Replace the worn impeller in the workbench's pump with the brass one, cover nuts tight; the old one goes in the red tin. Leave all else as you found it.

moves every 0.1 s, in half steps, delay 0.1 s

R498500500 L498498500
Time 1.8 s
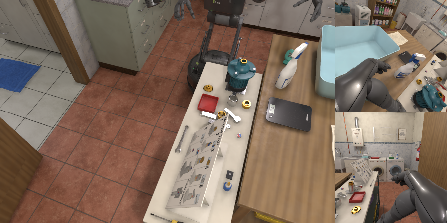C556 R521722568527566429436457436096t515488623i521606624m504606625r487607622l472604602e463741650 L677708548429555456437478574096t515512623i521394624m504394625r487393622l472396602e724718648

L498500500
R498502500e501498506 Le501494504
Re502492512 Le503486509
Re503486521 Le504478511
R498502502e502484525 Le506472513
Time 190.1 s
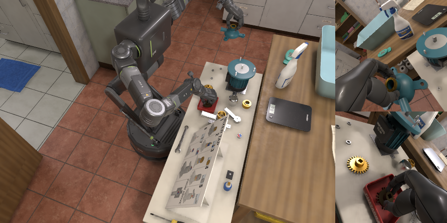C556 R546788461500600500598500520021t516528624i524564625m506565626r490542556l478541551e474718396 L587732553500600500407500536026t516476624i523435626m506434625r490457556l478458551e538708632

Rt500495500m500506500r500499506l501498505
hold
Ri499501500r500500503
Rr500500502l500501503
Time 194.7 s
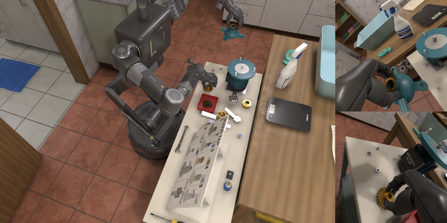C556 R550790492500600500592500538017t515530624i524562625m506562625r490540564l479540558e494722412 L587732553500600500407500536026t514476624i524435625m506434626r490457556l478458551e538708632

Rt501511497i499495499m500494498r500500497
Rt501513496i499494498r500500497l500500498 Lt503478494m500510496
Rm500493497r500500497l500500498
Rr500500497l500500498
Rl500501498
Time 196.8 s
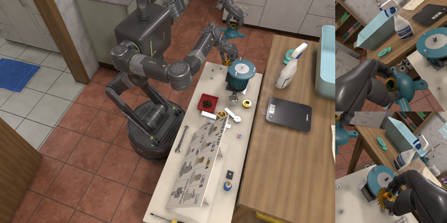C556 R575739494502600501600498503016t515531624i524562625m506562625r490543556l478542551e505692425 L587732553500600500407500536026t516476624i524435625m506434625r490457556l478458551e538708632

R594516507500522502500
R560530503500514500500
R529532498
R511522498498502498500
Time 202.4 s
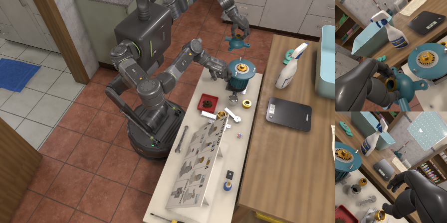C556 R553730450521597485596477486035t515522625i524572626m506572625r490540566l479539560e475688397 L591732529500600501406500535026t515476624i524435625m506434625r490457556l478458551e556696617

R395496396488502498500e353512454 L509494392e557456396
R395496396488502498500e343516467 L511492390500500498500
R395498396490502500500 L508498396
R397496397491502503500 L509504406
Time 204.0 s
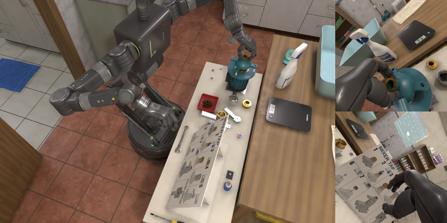C556 R490728383525588461594468488035t515522625i524572626m506572625r490540566l479539560e379710409 L595739496500600503406499533026t515476624i523435625m507434625r490457556l478458551e574688583

hold
L498496502
L498502500500498500500
L500512500500496498500
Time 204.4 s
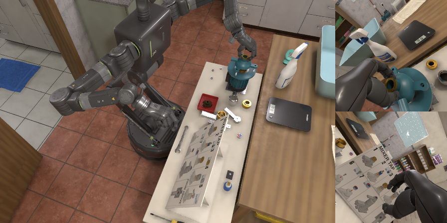C556 R490728383525588460594468488035t515522625i524572626m506572625r490540566l479539560e379711409 L595739496500600503406499533026t515476624i523435625m507434625r490457556l478458551e574688583

L502518500
L502516502
L500508502
hold
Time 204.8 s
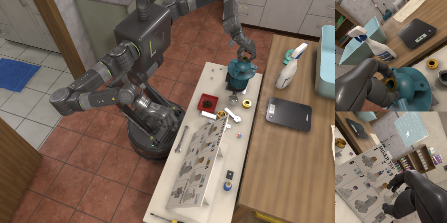C556 R490728383525588460594468488035t515522625i524572626m506572625r490540566l479539560e379711409 L595742496501600503405500531026t515476624i523435625m507434625r490457556l478458551e574689582

hold
Lt503477494i499511497m499509496
hold
L500498502
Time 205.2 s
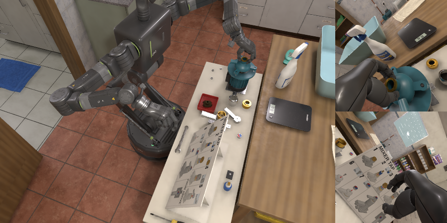C556 R490728383525588460594468488035t515522625i524572626m506572625r490540566l479539560e379711409 L595743496501600503405500532026t515476624i524435625m507434625r490457556l478458551e575690582

L500506502
L500514502
L500518502
L500516500t501489497i499506498m500505498
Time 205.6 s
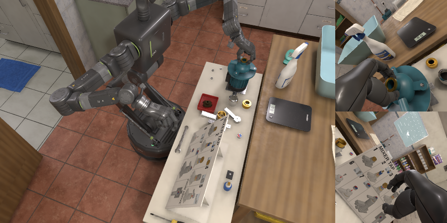C556 R490728383525588460594468488035t515522625i524572626m506572625r490540566l479539560e379711409 L595745496501600503405500532026t515476624i524435626m507434625r490457556l478458551e575691582

Lt499500500i500501500m500501500
L500500500t500501500i500499500m500499500
Lt500501500i500498500m500498500
Lt501501500i500498500m500498500
L500500502t501502500i500497500m500497500
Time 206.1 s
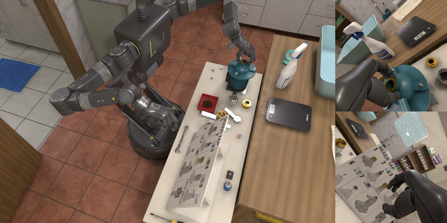C556 R490728383525588460594468488035t515522625i524572626m506572625r490540566l479539560e379711409 L595747496501600503405500532031t515478625i524433626m507432626r490457556l478458551e575692582

Lt500507500i500491500m500492500r500502503l500501503
Li500490500m499491500r500501503
Lr500502506l501502506
Lr500500504l500501503
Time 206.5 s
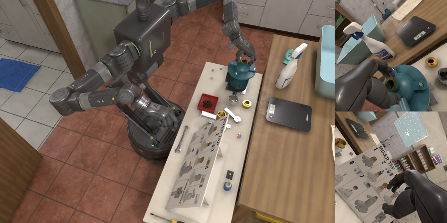C556 R490728383525588460594468488035t515522625i524572626m506572625r490540566l479539560e379711409 L595747496501600503405500532046t515484625i524423626m507423626r490458559l478459554e575692582

Lr500500502l500500503
Lr500500502l500500502
hold
Lr500500502
Lr500500502l501500501
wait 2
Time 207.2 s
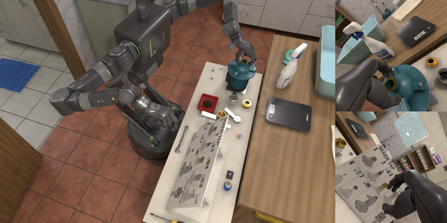C556 R490728383525588460594468488035t515522625i524572626m506572625r490540566l479539560e379711409 L595747496501600503405500532049t515485624i524422626m506422626r490459565l479460559e575692582

Lr500501501l500501501
hold
L502500500
hold
hold
L502500502
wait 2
L497472508496502499500
L487444520491504494500
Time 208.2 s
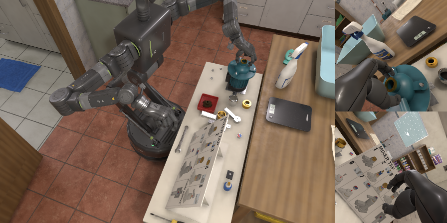C556 R490728383525588460594468488035t515522625i524572626m506572625r490540566l479539560e379711409 L595747496501600503405500532049t515485624i524422626m506422626r490460566l478461560e575692582

L462426551482494483500e475480567
L437434579478482472500
L432448584478476472500
L444460570483480479500
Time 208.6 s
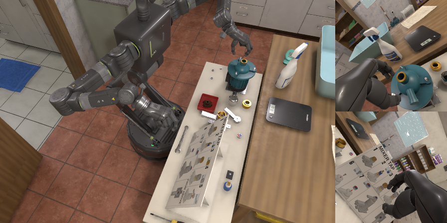C556 R490728383525588460594468488035t515522625i524572626m506572625r490540566l479539560e379710409 L588735505513599492404515525049t515485624i524422626m506422626r490460566l478461560e571689592

L469478540491488491500
L489490517
L500498502500498500500
L502500498
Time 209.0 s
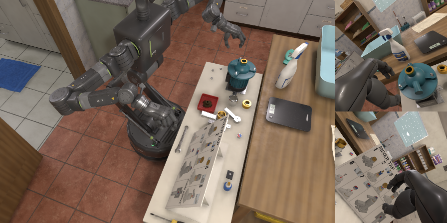C556 R490728383525588460594468488035t515522625i524572626m506572625r490540566l479539560e379710409 L582731512521597488404523517049t515485624i524422626m506422626r490460566l478461560e568690599

hold
hold
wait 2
Lt500502501i499496501m500505498
L502500500t500511501i497487501m499521487
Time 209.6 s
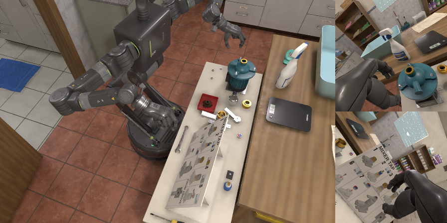C556 R490728383525588460594468488035t515522625i524572626m506572625r490540566l479539560e379710409 L582731512521597488404523517049t515485624i524422626m506422626r490460566l478461560e568690599

Lt500520500i494479499m499529472
Lt500522498i494479497m500527459
Lt500516497i494487497m501513465
Lm501504483
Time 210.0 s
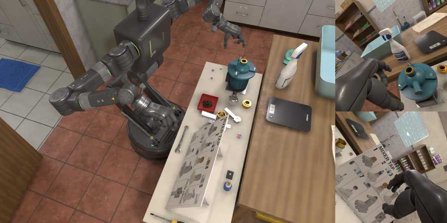C556 R490728383525588460594468488035t515522625i524572626m506572625r490540566l479539560e379710409 L582731512521597488404523517063t515504625i519400625m505453595r490460566l478461560e568690599

Lm500501494
Li500499500m500500496
hold
L494502501503498505500t500491502i500510502
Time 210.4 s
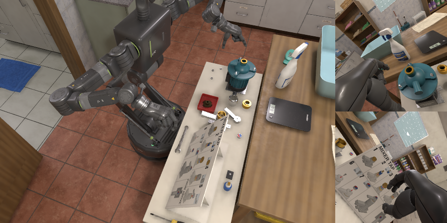C556 R490728383525588460594468488035t515522625i524572626m506572625r490540566l479539560e379710409 L582731512521597488404523517071t515512623i515394624m506457576r490460566l478461560e568690599

L467512503510494516500t500485502i500512502
L437522504516488527500t500485499i499511501e514472448
L404534503525478534500t500489494i500510494e524460411
L388546503533472534500t500490487i500511489e523442378
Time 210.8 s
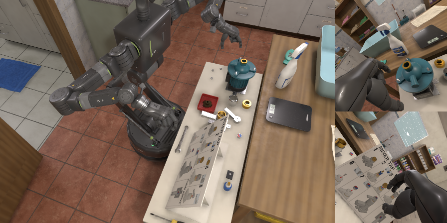C556 R490728383525588460594468488035t515522625i524572626m506572625r490540566l479539560e379710409 L576733513513599493402514515052t515498624i515406626m506456574r490460566l478461560e569688595

L386568502537464524500t501490485i501512483e515424344
L404590503533462509500t501490489i501510488e497418327
L436612506521464493500t501487494i501510494e493454329
L465628507506472485500i501510499e499514350
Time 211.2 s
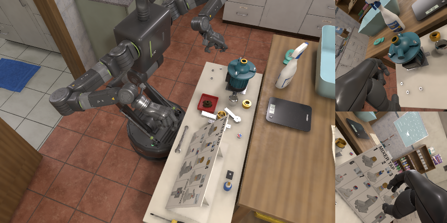C556 R490728383525588460594468488035t515522625i524572626m506572625r490540566l479539560e379711409 L555745513496599514400497495030t516485609i516423609m506456574r490460566l478461560e573675569

L487638506491482482500t501491499i501505500e514570389
Re500498502 L495640507480488487500i501505500e523610431
L499634508471496491500t500504500i501502499e526630476
L499622506472498498500t500505500i500501500e524640514
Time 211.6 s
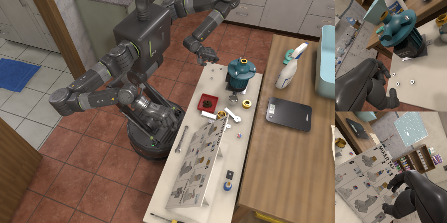C556 R490728383525588460594468488035t515522625i524572626m506572625r490540566l479539560e379710409 L551770514504599513402507480014t517473607i517431608m506456574r490460566l478461560e574684546

L501596504482496499500t500499500i500502500e516620525
L502570502494492501500e507594521
L502536500t501495500e500552510
L500512500500496502500t500497498i500504498l501500499e499518504
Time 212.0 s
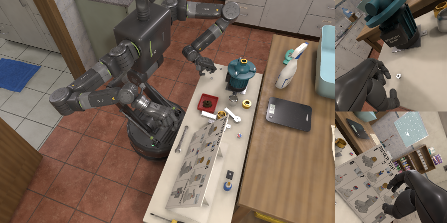C556 R490728383525588460594468488035t515522625i524572626m506572625r490540566l479539560e379710409 L551790515506600501403506477014t517474607i518434608m506456574r490460566l478461560e578707548

L502500500t500501500i499500500l501500500e500502502
Lt500501500i500499500
L502498500500500500500t500500501
L516504499500502500500t500499500e501506516
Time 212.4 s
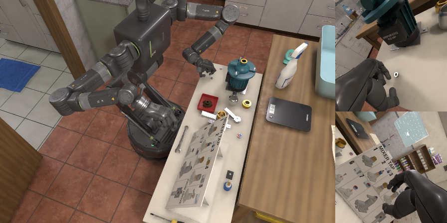C556 R490728383525588460594468488035t515522625i524572626m506572625r490540566l479539560e379710409 L551792514505600501403505475012t517473606i517435608m506457574r490460566l479461560e578709549

R502498502 L533512493e503514533
L542518492500504500500e504514537
L537520494
L523520496
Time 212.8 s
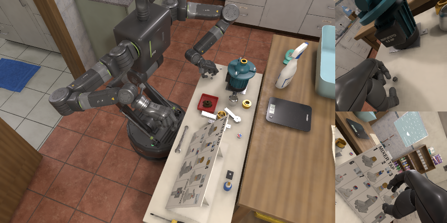C556 R490728383525588460594468488035t515522625i524572626m506572625r490540566l479539560e379710409 L555793513505600501403505476011t517472606i518434608m506456574r490460566l479461560e578711554

L511520498e499520508
L502516500e499522508
Lt500499500i500501500
Lt500496500i500505500
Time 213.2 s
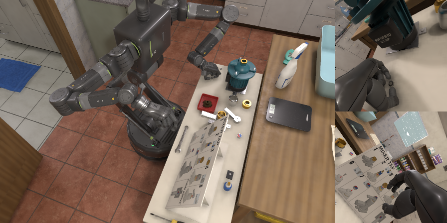C556 R490728383525588460594468488035t515522625i524572626m506572625r490540566l479539560e379710409 L558797513505600501403505477011t517471606i518434608m506456574r490460566l479461560e578714556

Lt500496501
Li500505500
Li501505500
Lt501498501i501505500
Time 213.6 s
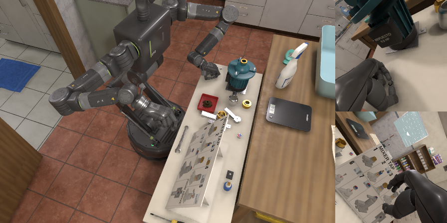C556 R490728383525588460594468488035t515522625i524572626m506572625r490540566l479539560e379710409 L558797513505600501403505477005t517468606i518439608m506457574r490460566l479461560e578714556

Li501505500
Lt501501500i500501499
Lt501499499i500502498m500500498r500500498l500499498
Lt500498498m500500497r500500497l501500497
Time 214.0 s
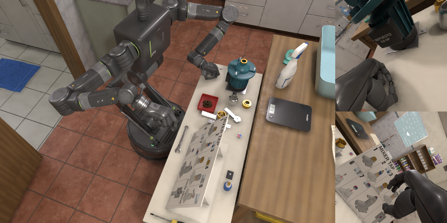C556 R490728383525588460594468488035t515522625i524572626m506572625r490540566l479539560e379710409 L558797513505600501403505477003t517467606i519442608m506457574r490460566l479461560e578714556

Lt500497499i500503499m500500497r500500497l501500497
L502498500m500500497r500500497l501500497
L502494500m500500497r500500497
L502490500m500500497r500500497l500500498
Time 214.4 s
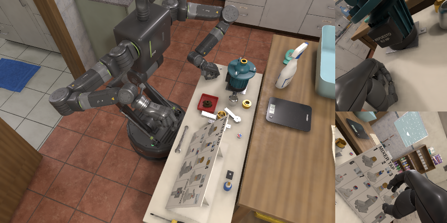C556 R490728383525588460594468488035t515522625i524572626m506572625r490540566l479539560e379710409 L558797513505600501403505477002t518466605i518442607m506456570r490460562l479461556e578714556

L502484502i501504498m500500497r500499497l500499498
L502480502
L502476502m500499497l500499499
L500482500
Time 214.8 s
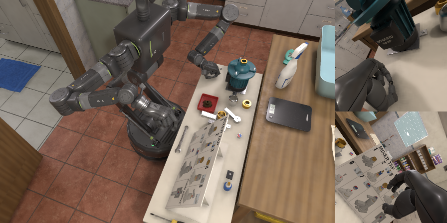C556 R490728383525588460594468488035t515522625i524572626m506572625r490540566l479539560e379710409 L558795513505600501403505477002t518466606i519442608m506456567r490459559l479460553e578713557

Lr500499499l500499499
hold
hold
L502464502498498500500
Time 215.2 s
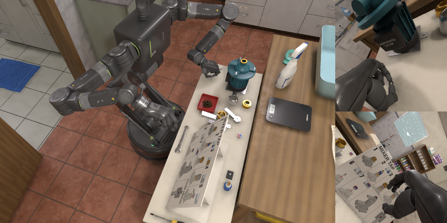C556 R490728383525588460594468488035t515522625i524572626m506572625r490540566l479539560e379710409 L558793513505600501403505477002t518466606i519442608m506455564r490458558l478459552e578712557

L502426502496494497500e506454515
L502384502494490497500e503430521
L502364502496488497500e499414520
Re500500498 L502350500500484500500e488374512
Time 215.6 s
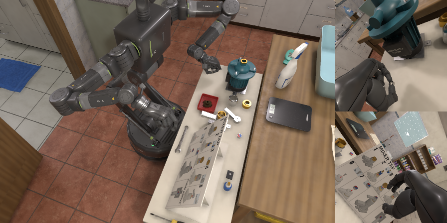C556 R490728383525588460594468488035t515522625i524572626m506572625r490540566l479539560e379710409 L558781513506600499404506474002t518466606i519442608m506455564r490458558l478459552e579705559

L504352499502482502500e471336505
L514356486494486499500e460340520
L529368470485494494500e462386536
L558408440488500496500e479448519
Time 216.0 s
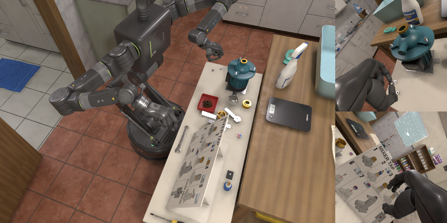C556 R490728383525588460594468488035t515522625i524572626m506572625r490540566l479539560e379710409 L559753512507600498407506464002t518466606i519442608m506455564r490458558l478459552e574679562

L584448414498500502500e494482487
L602480395503500507500e501502454
L600496394505500507500e502512436
L581520414507500505500e504520436
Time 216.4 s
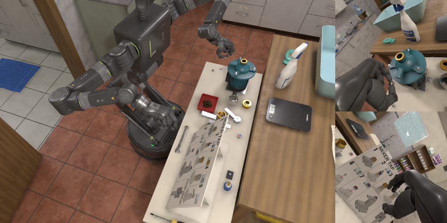C556 R490728383525588460594468488035t515522625i524572626m506572625r490540566l479539560e379710409 L572741498507600495407504463002t518466606i519442608m506455564r490458558l478459552e572672561

L556542440508500503500
L531558469508500499500
L514560488507500497500
L504542499
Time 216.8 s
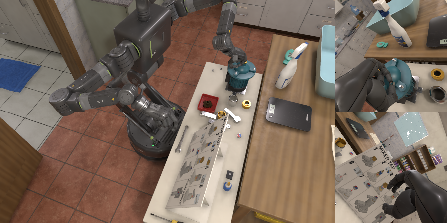C556 R490728383525588460594468488035t515522625i524572626m506572625r490540566l479539560e379710409 L584746485504600500407503463002t518466606i519442608m506455564r490458558l478459552e573677550

L500520502502502498500
hold
L500500502500500500500
hold
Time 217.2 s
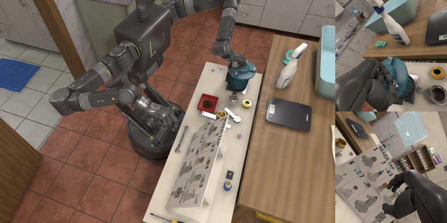C556 R490728383525588460594468488035t515522625i524572626m506572625r490540566l479539560e379710409 L584752485505600502407505464002t518466606i519442608m506455564r490458558l478459552e573680548

L502502502
L502506502
L502508502
L500510502
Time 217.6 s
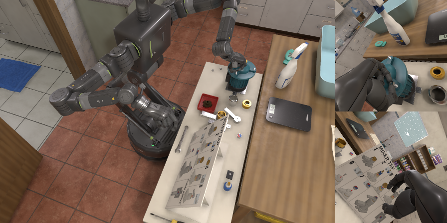C556 R490728383525588460594468488035t515522625i524572626m506572625r490540566l479539560e379710409 L585753485505600502407505464002t518466606i519442608m506455564r490458558l478459552e573680548

L500508502500504500500
L500506502500508500500
L502502502500512500500
L502502502500514500500
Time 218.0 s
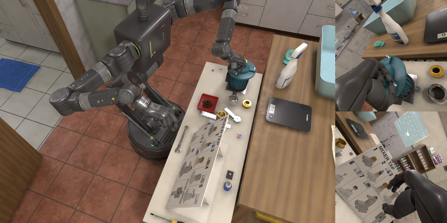C556 R490728383525588460594468488035t515522625i524572626m506572625r490540566l479539560e379710409 L584754485505600502406505467002t518466606i519442608m506455564r490458558l478459552e574681548

L502504502500514500500
L500504502500514500500
L500504502500514500500
L502504502500514500500e500492512
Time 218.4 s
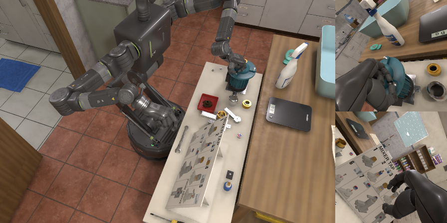C556 R490728383525588460594468488035t515522625i524572626m506572625r490540566l479539560e379710409 L584755485505600502403505476002t518466606i519442608m506455564r490458558l478459552e574681550

L502504502498514500500
L502504500498514500500
L500504502500526500500
L502500502500546500500
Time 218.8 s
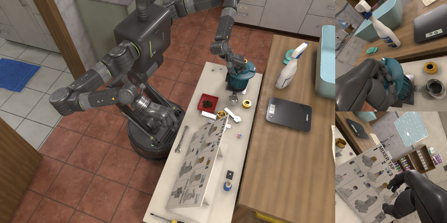C556 R490728383525588460594468488035t515522625i524572626m506572625r490540566l479539560e379710409 L585756485505600501401506485002t518466606i519442608m506455564r490458558l478459552e574680552

L502498502500550500500
L502498502500532500500
L502500502500512500500
hold
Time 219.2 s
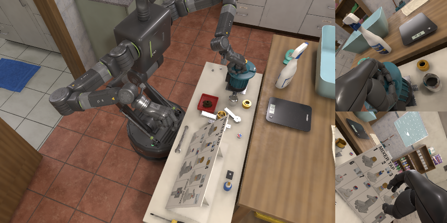C556 R490728383525588460594468488035t515522625i524572626m506572625r490540566l479539560e379710409 L585756485506600500401506510002t518466606i519442608m506455564r490458558l478459552e575681559

hold
L500492500t499499499
L502486500t500499500i500501500
L502480500t500501500i500499500
